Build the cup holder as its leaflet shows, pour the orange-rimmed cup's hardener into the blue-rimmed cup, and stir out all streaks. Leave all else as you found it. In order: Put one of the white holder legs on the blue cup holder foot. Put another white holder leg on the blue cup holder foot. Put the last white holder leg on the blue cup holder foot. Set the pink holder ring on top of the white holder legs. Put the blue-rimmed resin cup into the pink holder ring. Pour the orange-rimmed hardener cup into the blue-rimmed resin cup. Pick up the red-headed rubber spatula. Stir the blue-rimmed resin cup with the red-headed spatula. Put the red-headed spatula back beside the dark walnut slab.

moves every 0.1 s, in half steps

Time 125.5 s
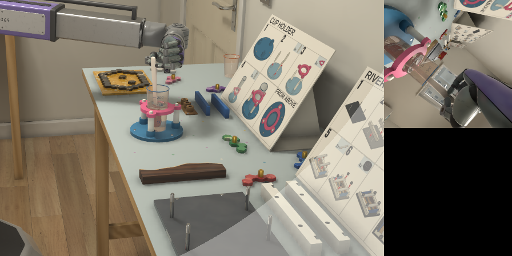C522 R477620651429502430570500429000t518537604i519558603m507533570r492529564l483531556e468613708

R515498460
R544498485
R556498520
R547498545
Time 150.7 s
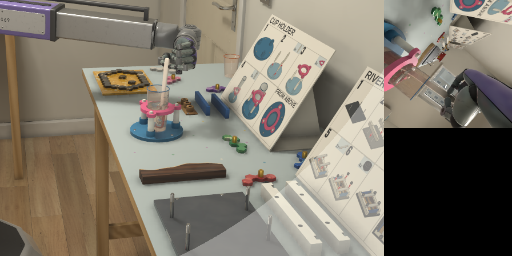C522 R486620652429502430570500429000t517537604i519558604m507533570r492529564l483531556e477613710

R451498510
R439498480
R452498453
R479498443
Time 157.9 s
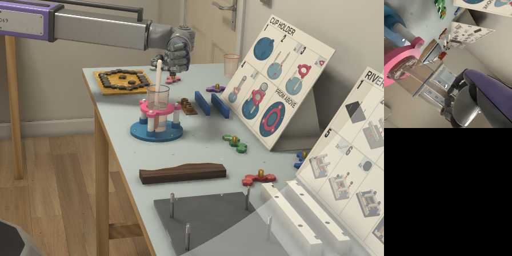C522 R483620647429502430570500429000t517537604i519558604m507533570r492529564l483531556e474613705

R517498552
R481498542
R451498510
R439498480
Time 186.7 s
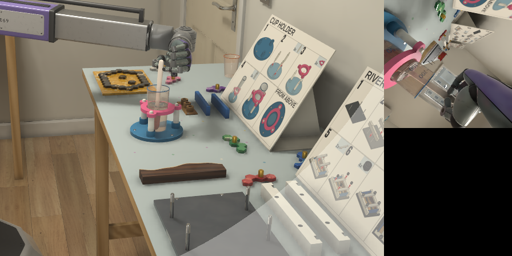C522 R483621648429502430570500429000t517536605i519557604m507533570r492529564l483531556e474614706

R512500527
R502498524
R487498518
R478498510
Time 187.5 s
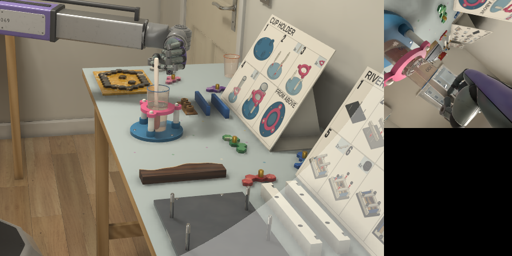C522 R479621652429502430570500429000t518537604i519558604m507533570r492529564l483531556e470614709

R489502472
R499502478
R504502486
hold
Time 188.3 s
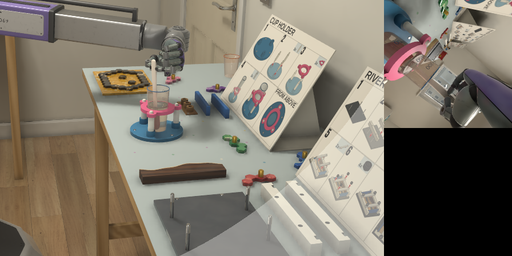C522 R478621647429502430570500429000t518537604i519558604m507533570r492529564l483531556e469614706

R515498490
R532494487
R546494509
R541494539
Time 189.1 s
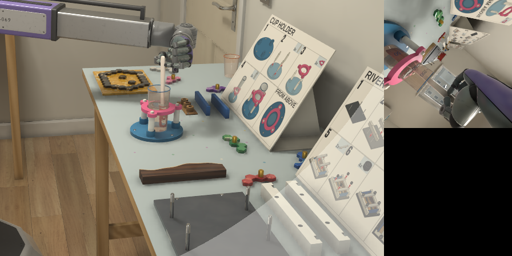C522 R482620654429502430570500429000t519537604i519558604m507533570r492529564l483531556e473613712

R452498453
R477498444
R514498458
R544498485
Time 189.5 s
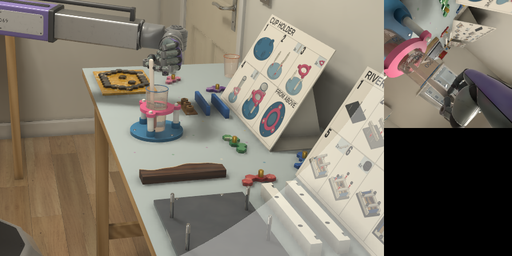C522 R477620646429502430570500429000t518537604i519558604m507533570r492529564l483531556e469613704

R556498520
R548500547
R517498552
R481498542
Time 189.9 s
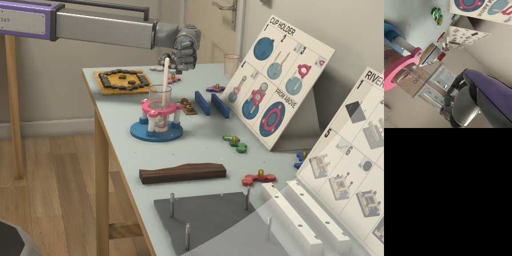C522 R486620651429502430570500429000t518537604i519558604m507533570r492529564l483531556e477613710

R451498510
R439498480
R452498453t498502498
R477498444
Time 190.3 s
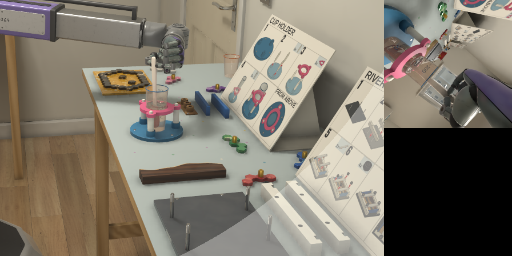C522 R478620652429502430570500429000t519537604i519558604m507533570r492529564l483531556e468613708

R515498460
R544498485
R556498520
R547498545
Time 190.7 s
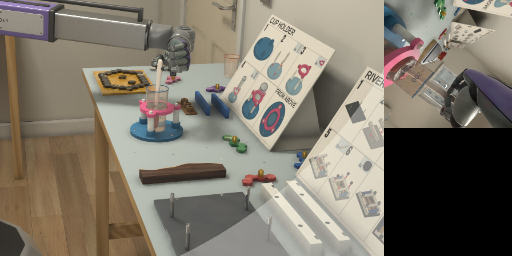C522 R484620647429502430570500429000t517537604i519558604m507533570r492529564l483531556e475613705

R514498552
R481498542
R451498510
R439498480
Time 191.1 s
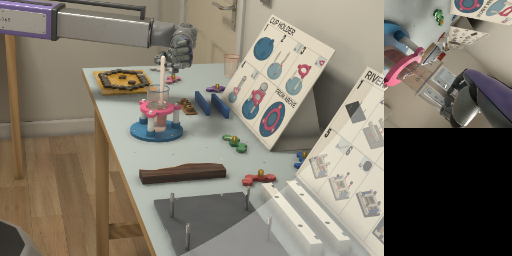C522 R482620654429502430570500429000t518537604i519558604m507533570r492529564l483531556e473613712

R450498454
R477498444
R517500459
R544498485
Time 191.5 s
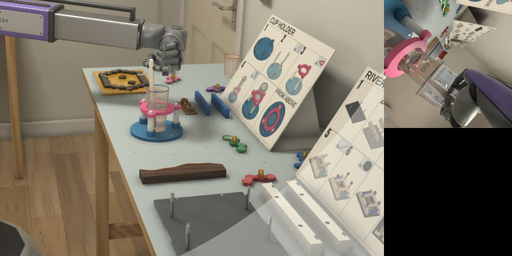C522 R477620646429502430570500429000t518537604i519558604m507533570r492529564l483531556e469613704

R554498521
R547498545
R517498552
R482498543
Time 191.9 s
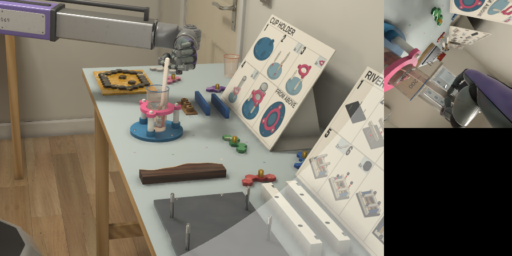C522 R486620651429502430570500429000t517537604i519558604m507533570r492529564l483531556e477613710

R451498510
R439498478
R452498453
R477498444
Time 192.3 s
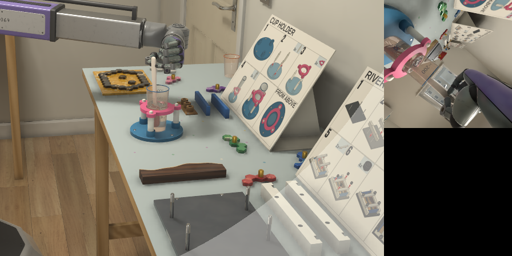C522 R478620652429502430570500429000t518537604i519558604m507533570r492529564l483531556e468613708

R515498460
R544498485
R554498521
R547498545
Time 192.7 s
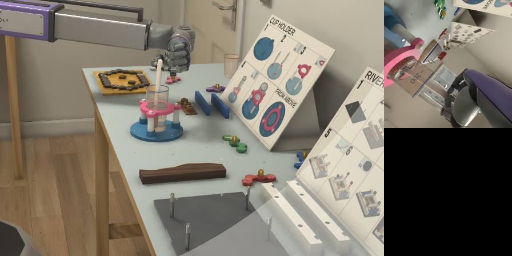C522 R482620646429502430570500429000t517537604i519558604m507533570r492529564l483531556e475613705

R514498552
R481498542
R451498510
R441498479
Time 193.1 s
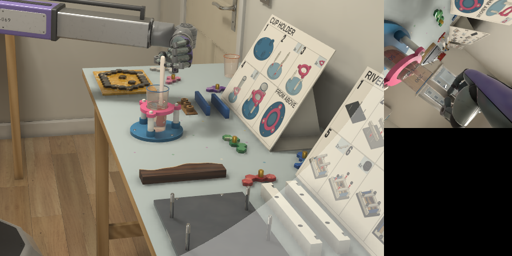C522 R484620655429502430570500429000t518537604i519558604m507533570r492529564l483531556e473613712

R452498453
R477498444
R515498460
R544498485
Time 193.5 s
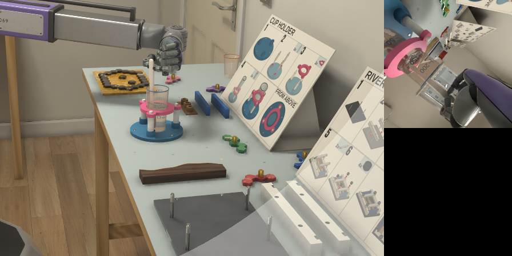C522 R478620646429502430570500429000t517537604i519558604m507533570r492529564l483531556e469613704

R554498521
R547498545
R517498552
R482498543
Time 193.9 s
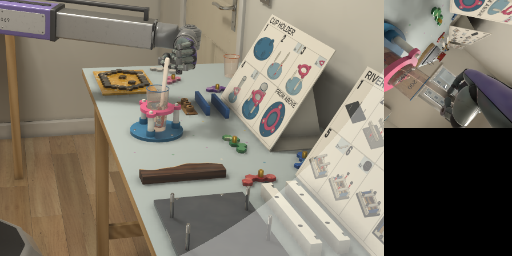C522 R486620652429502430570500429000t517537604i519558604m507533570r492529564l483531556e477613710

R451498510
R439498480
R452498453
R477498444
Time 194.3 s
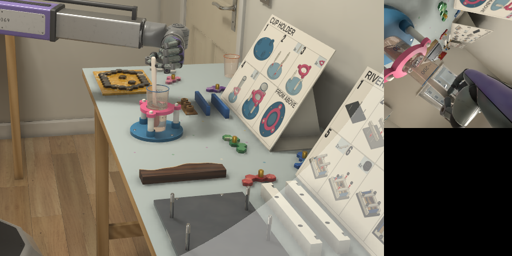C522 R478620652429502430570500429000t518537604i519558604m507533570r492529564l483531556e468613708

R514498458
R544498485
R556498520
R547498545
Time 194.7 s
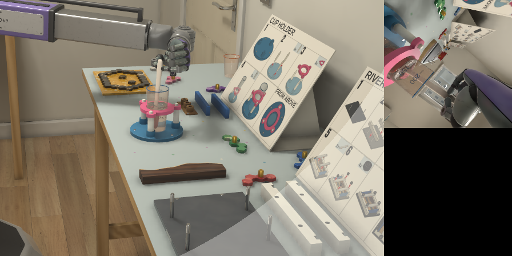C522 R482620646429502430570500429000t517537604i519558604m507533570r492529564l483531556e474613705

R517498552
R482498543
R451498510
R439498480
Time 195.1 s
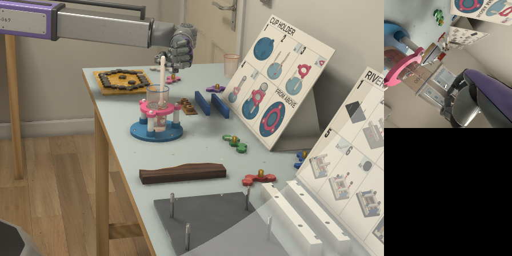C522 R482620654429502430570500429000t518537604i519558604m507533570r492529564l483531556e473613712

R452498453
R477498444
R514498458
R543498484
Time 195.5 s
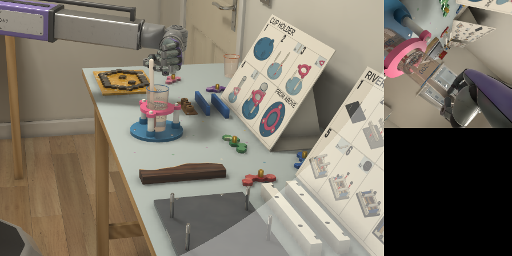C522 R478620646429502430570500429000t517537604i519558604m507533570r492529564l483531556e469613704

R554498521
R548498547
R517498552
R482498543
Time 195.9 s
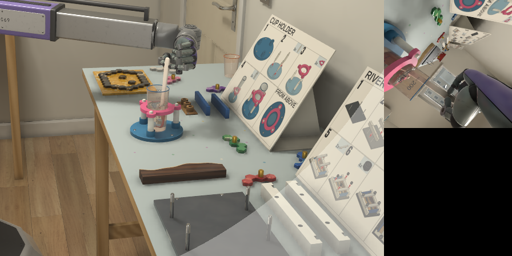C522 R486620651429502430570500429000t517537604i519558604m507533570r492529564l483531556e477613710

R451498510
R440498482
R460498460
R489498458
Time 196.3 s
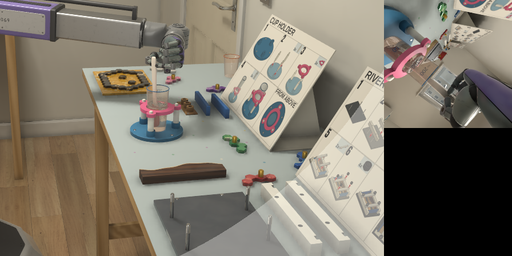C522 R478620652429502430570500429000t518537604i519558604m507533570r492529564l483531556e468613709

R505498470
R502498487
R498498496
hold
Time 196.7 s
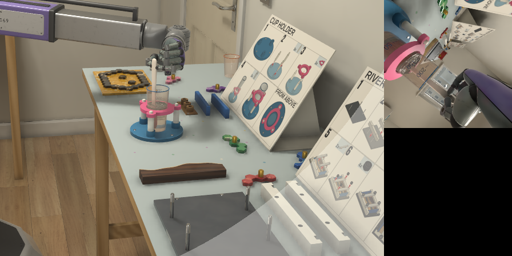C522 R478620647429502430570500429000t517537604i519558604m507533570r492529564l483531556e469613706

hold
R513498491
R530498488
R544498510
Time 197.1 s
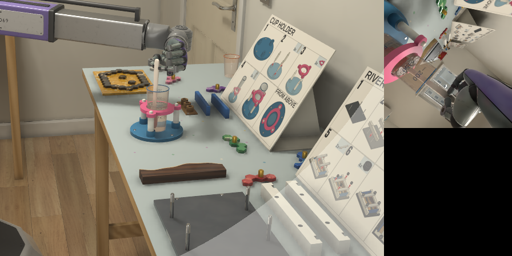C522 R480620646429502430570500429000t517537604i519558604m507533570r492529564l483531556e472613705

R541498539
R517498552
R482498543
R451498510
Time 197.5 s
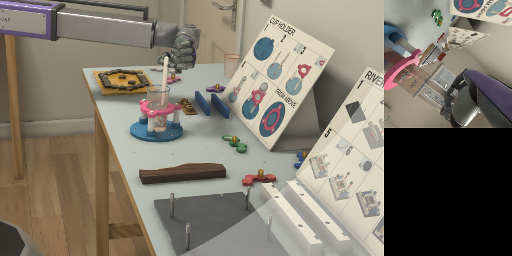C522 R486620653429502430570500429000t517537604i519558604m507533570r492529564l483531556e476613711

R437498479
R452498453
R478498446
R517498459
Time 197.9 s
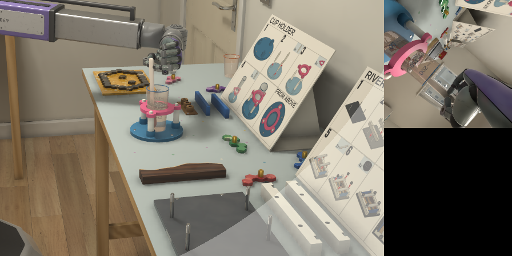C522 R476620648429502430570500429000t517537604i519558604m507533570r492529564l483531556e467613706

R544498485
R556498520
R547498545
R515498553
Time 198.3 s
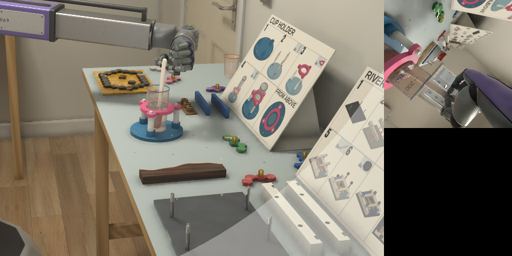C522 R485620648429502430570500429000t517537604i519558604m507533570r492529564l483531556e477613707

R481498542
R451498510
R439498480
R450498454
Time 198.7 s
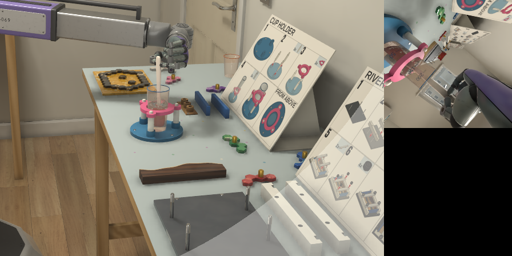C522 R481620654429502430570500429000t518537604i519558604m507533570r492529564l483531556e470613710

R477498444
R516498457
R544498485
R554498521
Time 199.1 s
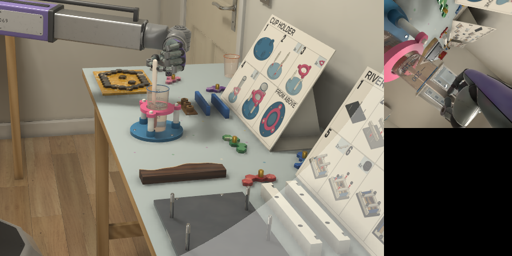C522 R479620645429502430570500429000t517537604i519558604m507533570r492529564l483531556e472613704

R547498545
R516498551
R481498542
R451498510
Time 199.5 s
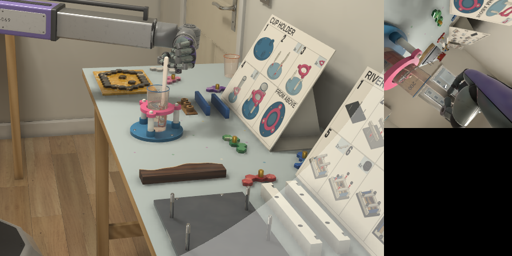C522 R485620654429502430570500429000t517537604i519558604m507533570r492529564l483531556e476613711

R439498480
R450498454
R477498444
R515498460
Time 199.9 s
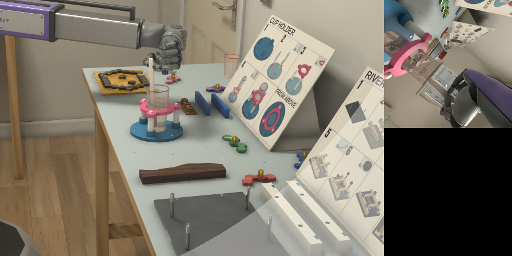C522 R476620648429502430570500429000t518537604i519558604m507533570r492529564l483531556e467613706

R544498485
R556498520
R547498545
R517498552
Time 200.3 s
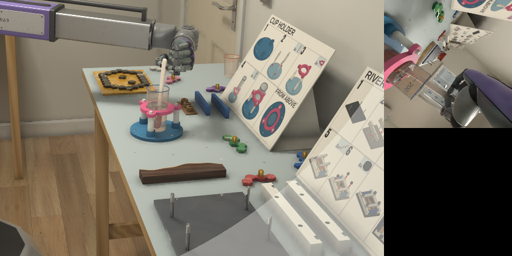C522 R486620650429502430570500429000t517537604i519558604m507533570r492529564l483531556e477613708

R481498542
R451498510
R439498480
R450498454
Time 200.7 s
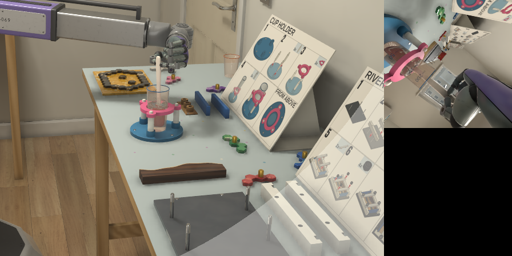C522 R479620653429502430570500429000t518537604i519558604m507533570r492529564l483531556e470613710

R477498444
R514498458
R543498484
R556498520
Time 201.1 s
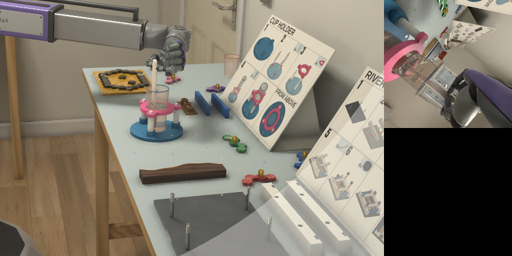C522 R480620645429502430570500429000t517537604i519558604m507533570r492529564l483531556e471613704

R548498547
R517498552
R482498543
R451498510
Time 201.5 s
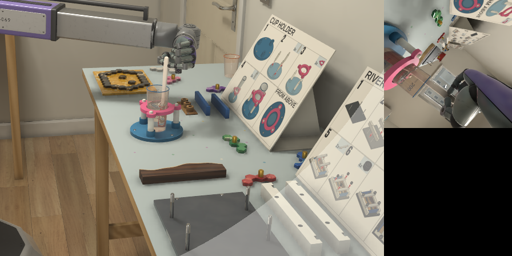C522 R485620654429502430570500429000t517537604i519558604m507533570r492529564l483531556e476613711

R439498478
R452498453
R477498444
R515498460
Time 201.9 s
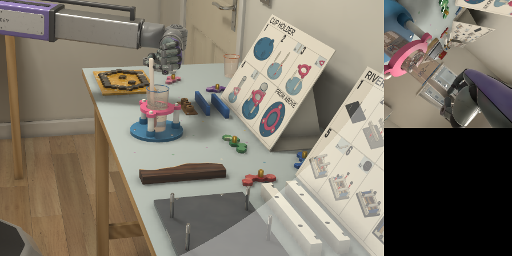C522 R476620647429502430570500429000t518537604i519558604m507533570r492529564l483531556e467613706

R544498485
R556498520
R547498545
R515498553
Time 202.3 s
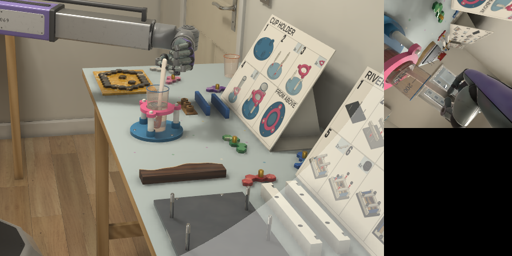C522 R486620650429502430570500429000t517537604i519558604m507533570r492529564l483531556e477613707

R481498542
R451498510
R439498480
R452498453
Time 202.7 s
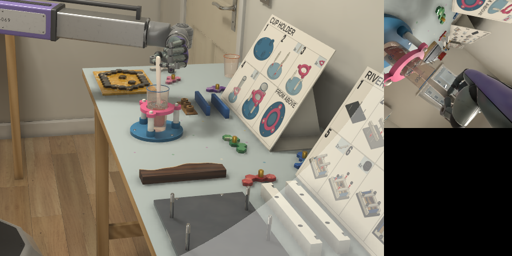C522 R481620654429502430570500429000t518537604i519558604m507533570r492529564l483531556e470613710

R477498444
R515500460
R544498485
R556498520
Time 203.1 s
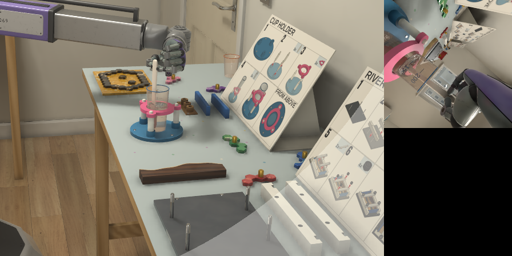C522 R481620646429502430570500429000t517537604i519558604m507533570r492529564l483531556e472613704

R547498545
R514498552t501502498i501493496
R481498542
R451498510
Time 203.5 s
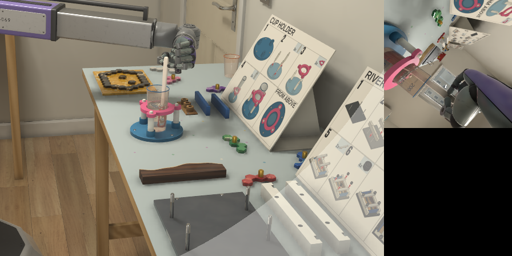C522 R485620654429502430570500429000t518537604i519558604m507533570r492529564l483531556e475613711

R439498480
R453498455
R478498446
R515498460
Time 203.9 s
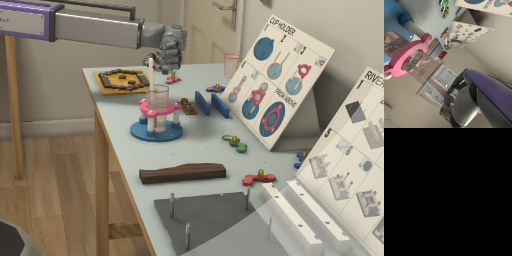C522 R476620648429502430570500429000t518536604i519557603m507533570r492529564l483531556e467613706

R543498484
R556498520
R547498545
R517498552
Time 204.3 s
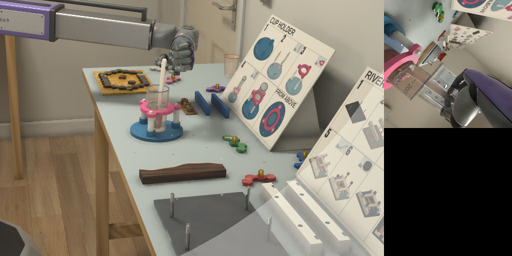C522 R486620650429502430570500429000t517536605i519557604m507533570r492529564l483531556e477613707

R481498542
R451498510
R440498482
R461498462
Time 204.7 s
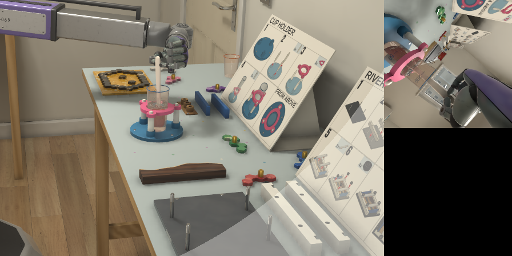C522 R479620653429502430570500429000t518536604i519557603m507533570r492529564l483531556e470613710

R489498458
R505498470
R502498487
hold
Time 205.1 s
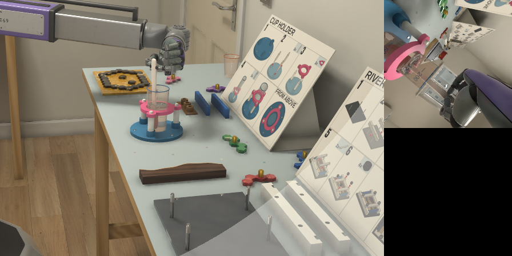C522 R478620647429502430570500429000t518536604i519557603m507533570r492529564l483531556e469613706

hold
hold
hold
R505502493
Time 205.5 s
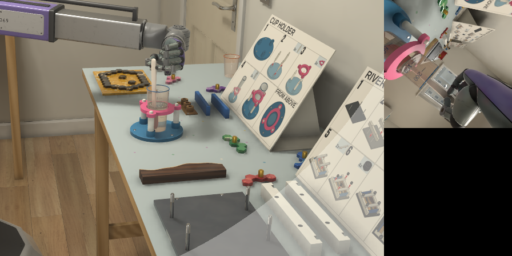C522 R478620647429502430570500429000t518536604i519557603m507533570r492529564l483531556e469613706

R513506491
R521506498
R525502509
R527502520
